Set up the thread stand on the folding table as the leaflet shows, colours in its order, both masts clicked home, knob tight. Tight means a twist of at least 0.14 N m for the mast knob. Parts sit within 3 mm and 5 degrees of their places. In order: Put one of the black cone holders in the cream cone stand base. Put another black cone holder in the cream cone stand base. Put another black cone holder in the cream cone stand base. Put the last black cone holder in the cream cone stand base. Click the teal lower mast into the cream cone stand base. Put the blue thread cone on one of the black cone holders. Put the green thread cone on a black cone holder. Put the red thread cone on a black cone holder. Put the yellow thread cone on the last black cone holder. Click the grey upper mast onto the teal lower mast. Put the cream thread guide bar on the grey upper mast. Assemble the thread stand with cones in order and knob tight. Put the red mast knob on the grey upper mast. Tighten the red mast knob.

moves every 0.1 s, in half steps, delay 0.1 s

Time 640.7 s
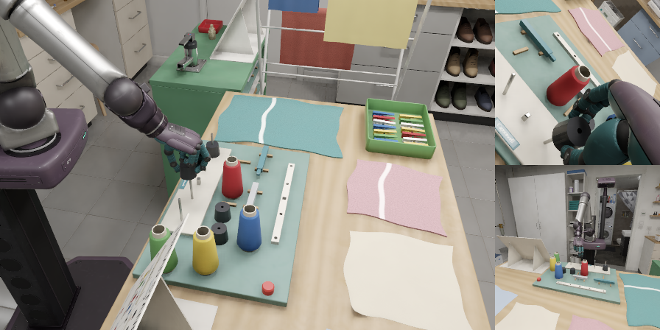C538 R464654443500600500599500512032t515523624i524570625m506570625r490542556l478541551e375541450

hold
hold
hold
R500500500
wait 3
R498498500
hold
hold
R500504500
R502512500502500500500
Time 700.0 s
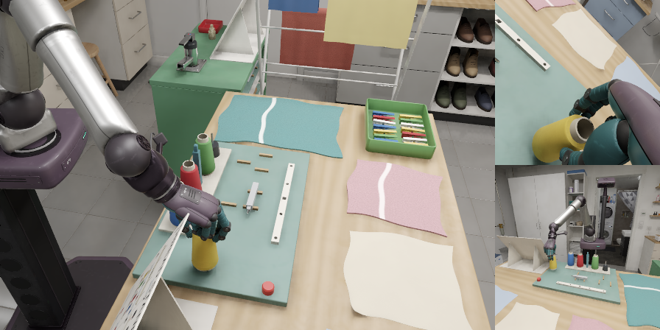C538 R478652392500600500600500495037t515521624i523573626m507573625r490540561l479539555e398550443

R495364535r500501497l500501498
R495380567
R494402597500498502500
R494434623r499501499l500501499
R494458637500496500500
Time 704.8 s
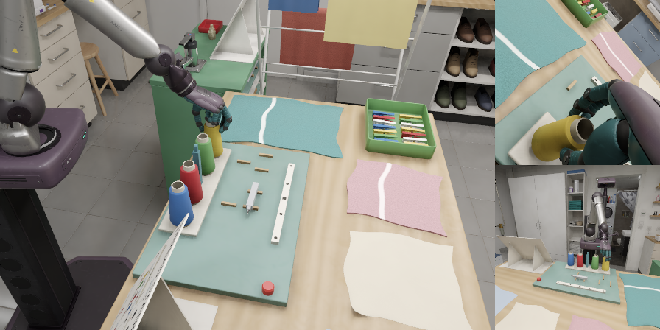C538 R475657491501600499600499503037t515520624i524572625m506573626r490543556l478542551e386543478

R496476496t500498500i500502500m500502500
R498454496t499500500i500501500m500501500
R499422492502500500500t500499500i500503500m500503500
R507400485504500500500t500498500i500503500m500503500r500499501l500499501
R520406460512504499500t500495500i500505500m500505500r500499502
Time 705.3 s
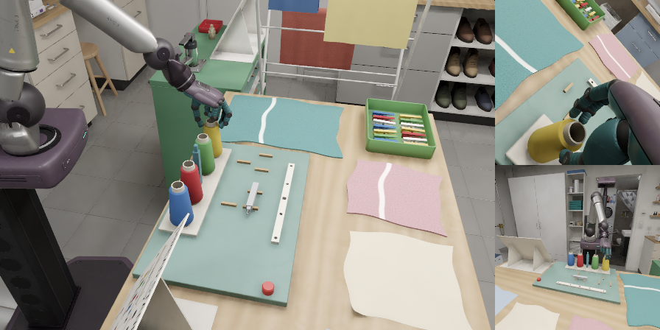C538 R476649491501600499600499503042t515518625i524575625m506576626r490543556l478542551e380541473

R536432434520508500500t500498500i500502500m500501500r500499505l501498505
R548478413526512499500r500499504l501499503
R557518402530514499500t500502500r500498508l501498507
R560548396530514497500t501507499i499497500m500497499
R560564392532514497500t500505500i500495500m500495500
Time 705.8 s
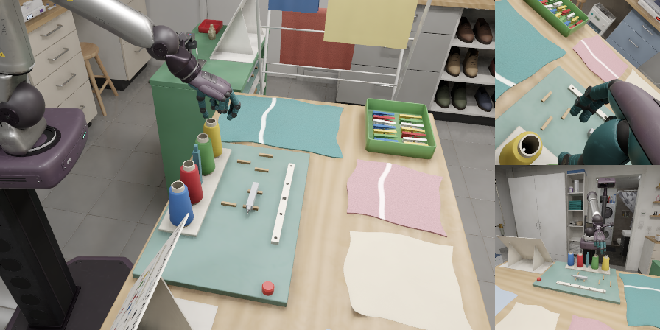C538 R483641478502599513600499496046t515516625i524578625m506577626r490540563l479539557e384542463

R561568389532516497500t500501500i500498500m500498500
R559568390532516497500t500504500i500498500m500497500r500501500l500501500
R560568392532516497500i500495500m500496500
R558568396532516497500t500503499i500497499m500497499
R553566402528514497500t500508498i499495499m500495498r500500498l500500498
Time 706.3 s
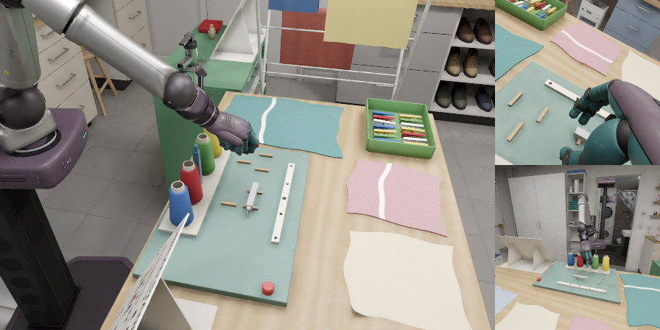C538 R496655457505594534599499486033t515523624i524571625m506571625r490541566l479539559e398553436

R546564415526512497500t500501500i500499500m500499500r500499500l500499500
R530556441518510496500t500506500i500497500m500497500r500500499l500500499
R517548466t501510498i500494499m500495499r500500497l501501498
R507530485t500500501i500499500m500499500r500500501l501500501
Rt500504500i500497500m500497500r499500500l501500500
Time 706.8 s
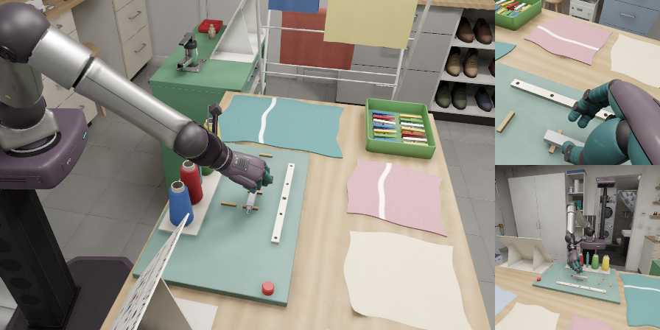C538 R503667444510588546598500479018t516533623i523565624m506566624r490540563l479540557e403566419

R500506500500500500500t499493502i500502501m500502501r500500502l500500502
Rr500500501l500500501
Rm500502501
Rt500498500r500500501
R498498500
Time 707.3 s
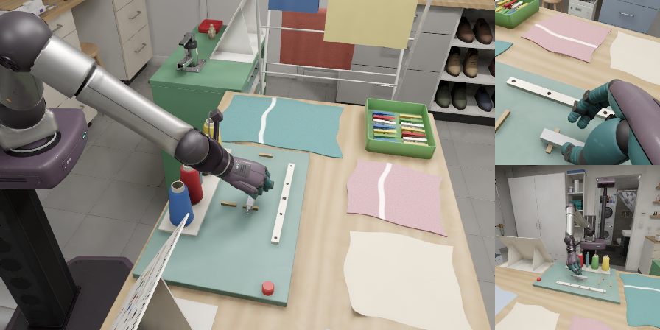C538 R504668444510588546598500479026t515526624i523567625m506568625r490540566l479539559e404567419

R498500500
R498512500
R496528502
R496542502500502500500
R496548500
R498544500
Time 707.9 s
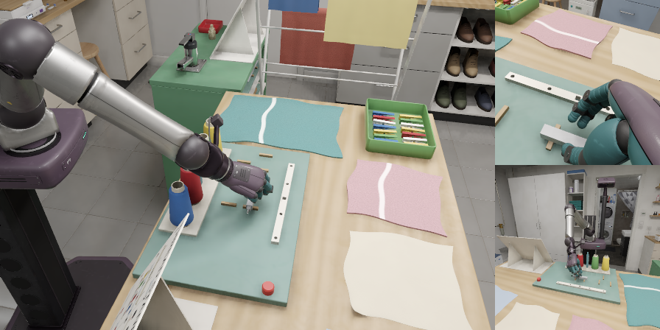C538 R504674444510588546598500479026t515526624i523567625m506568625r490540566l479539559e406571416

R498534500
R498520502
hold
hold
R498500500t500505500i500496500m500495500
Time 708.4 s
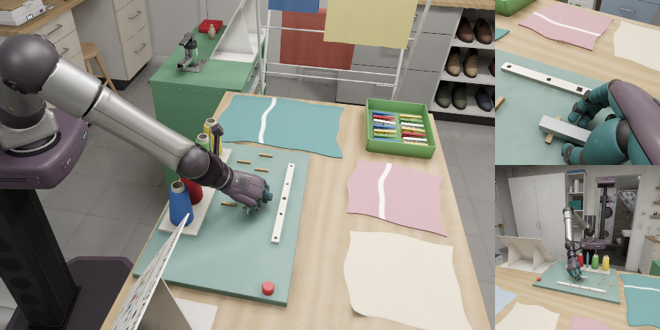C538 R504678444510588546598500478026t515526624i523567625m506568625r490540566l479539559e407574413

hold
Rt500505500i500495500m500494500
Rt500504500i500495500m500494500
Rt500504500i500495500m500494500
Rt500502500i500495500m500497500
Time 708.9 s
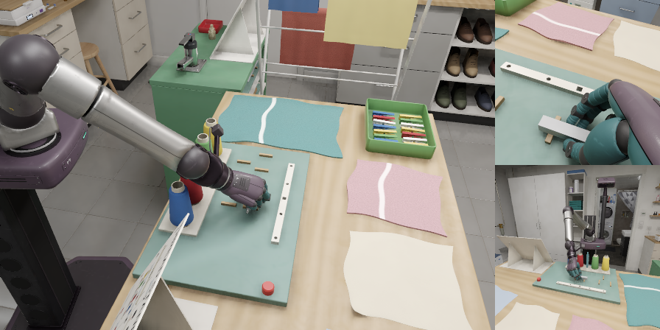C538 R504678444510588546598500478013t515532625i524560626m506560626r490540566l479539559e407574413

Ri500499500m500498499
Rt501508498i499497499m500496498r500500499l500500499
Rt501515495i499495497m500493496r500500497l500500497
Rt502519494i499492497m499491496
R498494500r500500497
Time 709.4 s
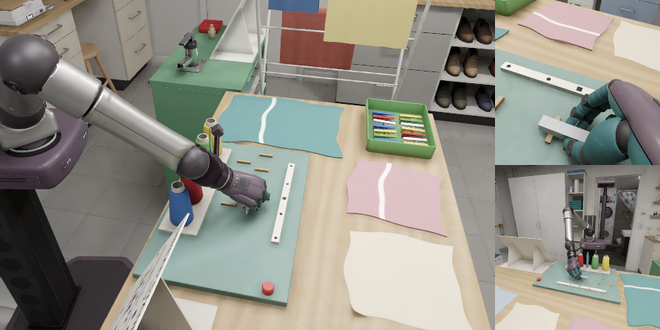C538 R504678444510588546598500478011t515533624i524559625m506559625r490540564l479539557e407574413

R496476502498500500500m499491496r500500497l501501498
R494454503494500501500l501501498
R485436510480498504500t501517494r500500497l501501498
R474426517466498505500l500500498
R464428522457498508500r500501497l500500498
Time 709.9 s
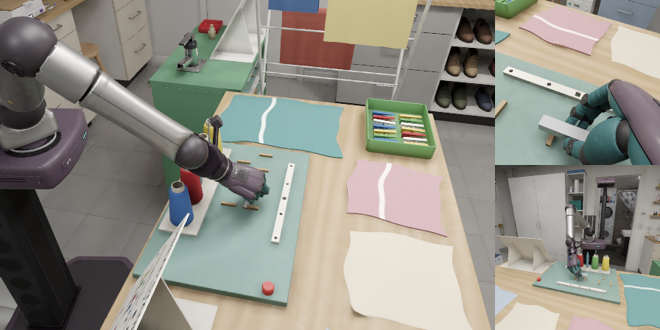C538 R502671445508592539598500479010t515533624i524559625m506559626r490540560l479540554e405564423

R460432524453500509500
R460438522451500509500i498491497r500501498l500501498
R462442520451500509500
R462444520453500509500e467458670
R464444520453500509500r499501499l500501499e461472655
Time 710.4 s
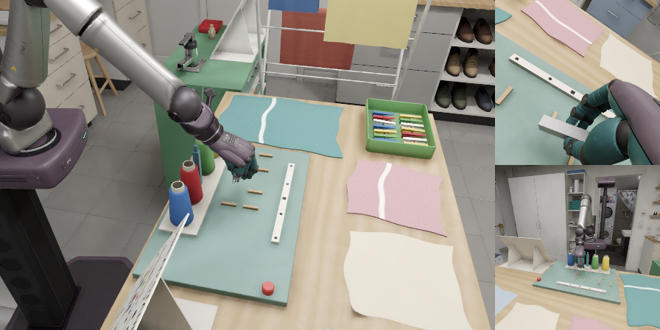C538 R494660448502600508598500479010t515533624i523559625m506559625r490541557l479541552e402549459

R462446520453500509500e456482641
R462448520451500509500e455490629
R462448520451500509500
R462448518449500509500
R460448518447500509500
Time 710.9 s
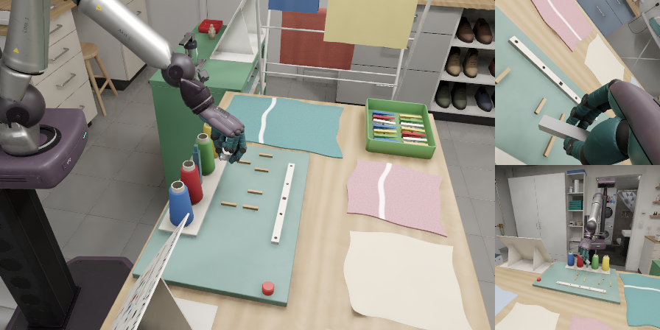C538 R487650451496597476598500480010t515533624i523559625m506559625r490542556l478542551e393546484

R460448520447500509500
R458448520447500511500
R460448520447500511500
R460450520447500511500
R460450520447500509500
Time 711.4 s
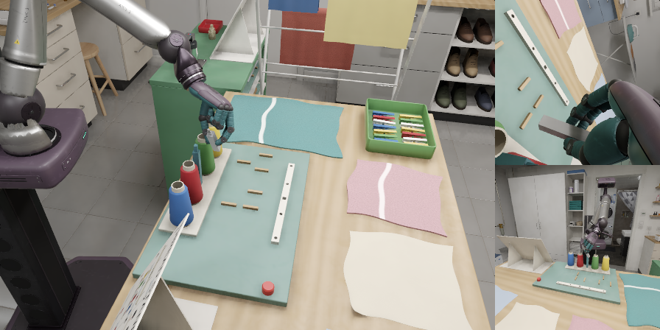C538 R479639455489582444598500480010t515533624i523559625m506559625r490542556l478542551e383549502

R458450518447498509500
R458450518447500509500
R457460516449500509500
R461476516451500509500
R469498513461500508500
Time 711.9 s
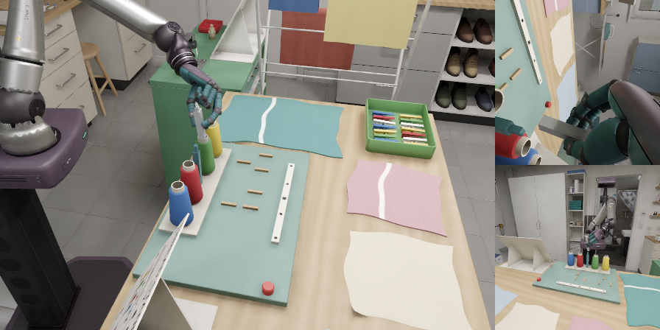C538 R471630458485557419598499481010t515533624i523559625m506559625r490542556l478542551e375554515

R479520508475500507500
R488528503486500503500
R494522499
hold
hold
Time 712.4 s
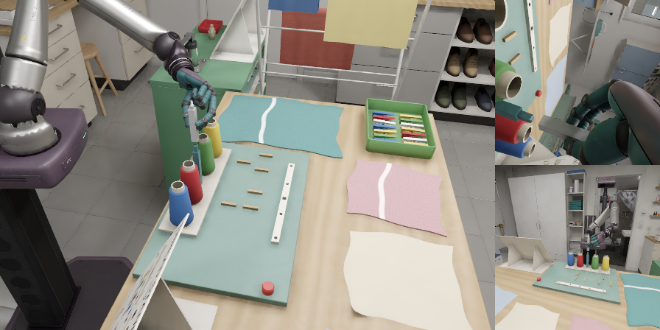C538 R468633459483547413598500481010t515533624i523559625m506559625r490542556l478542551e376560522

hold
R498500498
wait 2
R498506498502500502500
R500510496
R500516496504502504500
R500518496
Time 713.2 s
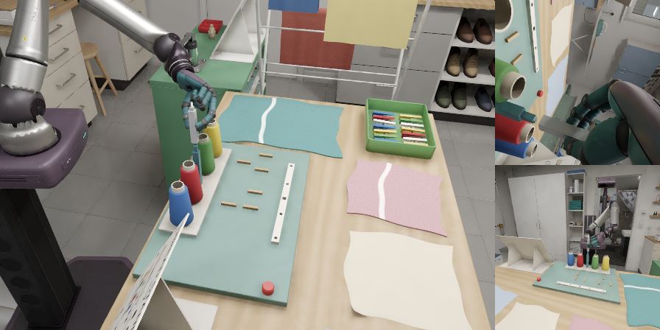C538 R468634459483547413598501481010t515533624i523559625m506559625r490542556l478542551e377560522

R498520498
R498522498
R498524498
R498526496
R498524498
